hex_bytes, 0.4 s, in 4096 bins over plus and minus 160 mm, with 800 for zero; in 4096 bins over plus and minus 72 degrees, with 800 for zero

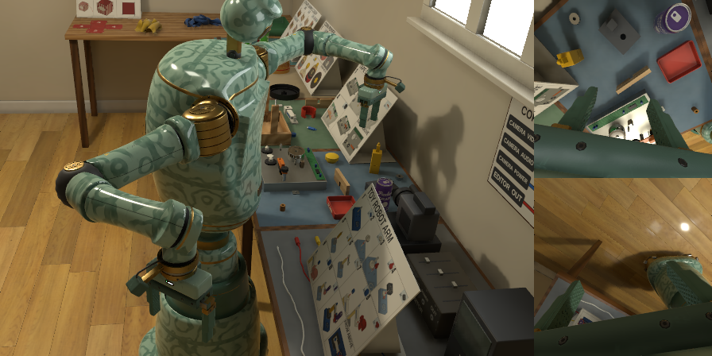R -116 734 747, 1 100 0, -86 0 51, 110. L 377 723 1684, 0 100 0, -61 1 -79, 66. Base. Camera 982, 3 50 87, 100 -6 0

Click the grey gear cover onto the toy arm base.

8008008008008008000009F3703A6C7FD7F853565B800800800
